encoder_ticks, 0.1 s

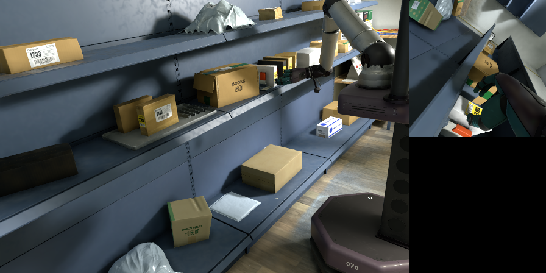R joints 35 58 -9 97 -84 -90 -61, 579 -158 837, 99 13 -9, -13 99 -1, 45, tips 15 17 125, 24 77 125, 6 77 125, -10 40 66, -21 39 59. Torso joints 584. Base. Camera -312 1329 1258, 66 -65 -39, -73 -68 -10
2444,2704,1944,3156,1096,1019,1349,45,15,17,125,24,77,125,6,77,125,-10,40,66,-21,39,59,584,0,0,2048

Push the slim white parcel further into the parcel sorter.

2400,2634,1896,3120,976,1030,1526,45,15,17,125,24,77,125,6,77,125,-10,40,65,-21,39,59,584,0,0,2048
